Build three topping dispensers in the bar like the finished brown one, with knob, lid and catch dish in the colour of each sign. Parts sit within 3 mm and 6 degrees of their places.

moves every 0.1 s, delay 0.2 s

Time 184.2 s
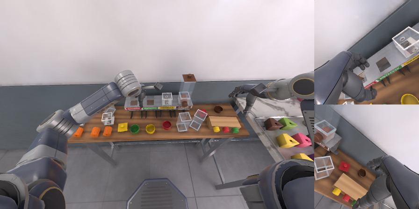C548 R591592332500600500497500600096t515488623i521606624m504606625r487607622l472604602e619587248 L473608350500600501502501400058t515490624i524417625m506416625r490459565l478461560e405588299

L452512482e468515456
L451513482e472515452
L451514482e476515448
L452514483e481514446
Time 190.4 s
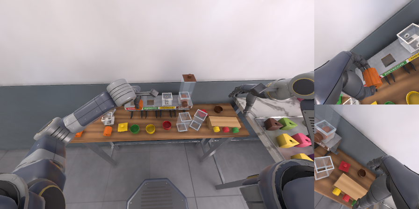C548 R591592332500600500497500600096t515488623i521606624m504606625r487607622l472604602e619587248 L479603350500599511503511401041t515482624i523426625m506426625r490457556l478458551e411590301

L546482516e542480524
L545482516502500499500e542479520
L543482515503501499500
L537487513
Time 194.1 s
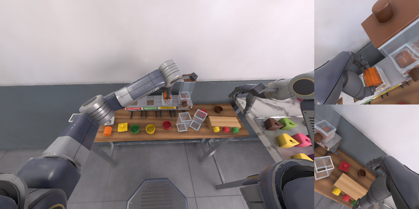C548 R591592332500600500497500600096t515488623i521606624m504606625r487607622l472604602e619587248 L513605364499600498502498400041t515482624i523426625m506426626r490457556l478458551e443579314

Lt500502500i500496500m500496500
L499498499t500503500i500496500m500495500
L498490499t500504500i500496500m500493500r500502504l500502504
L495482498i500497500r500501503l500501503
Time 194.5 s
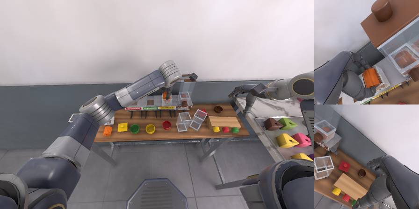C548 R591592332500600500497500600096t515488623i521606624m504606625r487607622l472604602e619587249 L513606364499600498502498400047t514485624i524423625m506423625r490457556l478458551e443580314

L483483496t501509500i500490500m500491500r500502506l501502506
L468490493r500501504
L455500492i500494500r500500504l501501504e462510492
L448507491t500502500r500500502e455514487
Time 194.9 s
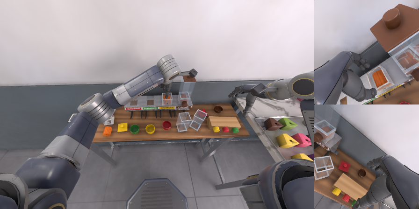C548 R591592332500600500497500600096t515488623i521606624m504606625r487607622l472604602e618587248 L508600363499600498502498400063t515492625i524415625m506414625r490459561l479461556e437579314

L445508490r500500502l500500502e453517482
L445508490500500500500r500500502e456518478
L446507490r500500502e458515475
L446506490r500501501e460514472
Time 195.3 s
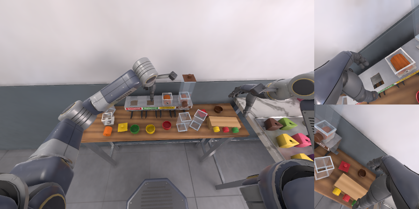C548 R591592332500600500497500600096t515488623i521606624m504606625r487607622l472604602e619587248 L486602359500600499502499400069t515496625i524411625m506411625r490459564l479461559e418586307

L445506490e463514469
L445507491500500500500e466515466
L445508491e469514463
L445508491e473513461
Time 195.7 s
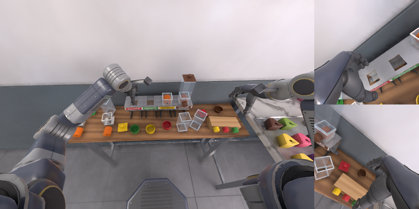C548 R591592332500600500497500600096t515488623i521606624m504606625r487607622l472604602e619587248 L462605356500600499502499400069t515496625i524411625m506411625r490460566l479461560e401592293

L446508491e477512461
L446508491e481512461
L445508491e484511462
L446508491500501500500e487509463
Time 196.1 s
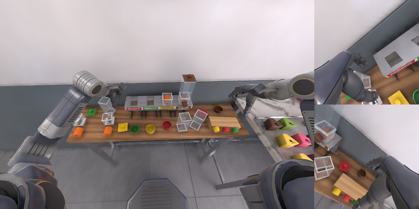C548 R591593332500600500497500600096t515488623i521606624m504606625r487607622l472604602e619587248 L438609353500600499502499400069t515496625i524411625m506411625r490460566l479461560e390598276

L446509491e491508465
L446511492501500500500e494507468
L446512492
L447512493
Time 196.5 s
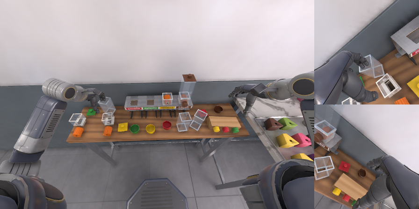C548 R591592332500600500497500600096t515488623i521606624m504606625r487607622l472604602e619587249 L414613349500600499501499400069t515496625i524411625m506411625r490460566l479461560e386602260

L447512494
L447512494e496498485
L451514494e496497488
L458517495
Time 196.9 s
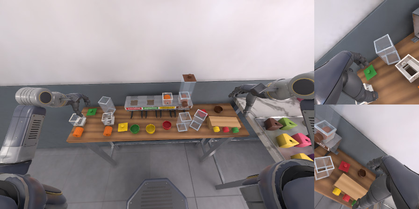C548 R591592332500600500497500600096t515488623i521606624m504606625r487607622l472604602e619587249 L391619347500600500501500400069t515496625i524411625m506411625r490460566l479461560e385603252

L474519497
L489518498
L498511499
hold
